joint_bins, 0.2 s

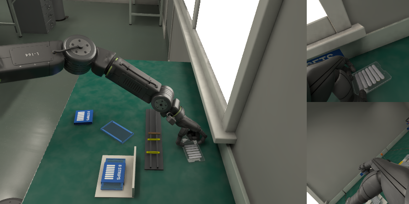R joints 45 43 -32 121 82 -37 74, 486 -30 322, -15 98 -10, 98 16 8, 81, tips 13 -10 103, 18 89 104, 3 90 105, -11 90 102, -24 88 86. L joints 85 92 -119 56 113 -21 28, 372 771 7, 31 -15 -94, -43 -90 0, 30, tips 13 -10 91, 13 -69 91, 5 -36 62, -8 -34 54, -18 -34 48. Torso joints 650. Base. Camera 740 303 630, -63 49 -61, 58 81 5

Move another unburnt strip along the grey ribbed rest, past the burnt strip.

128 128 128 128 128 128 128 255 128 128 128 128 128 128 128 128 128 128 128 128 128 128 128 130 145 143 152 88 120 154 97 128 128 128 128 128 128 128 128 129 128 128 128 128 128 129 128 128 128 128
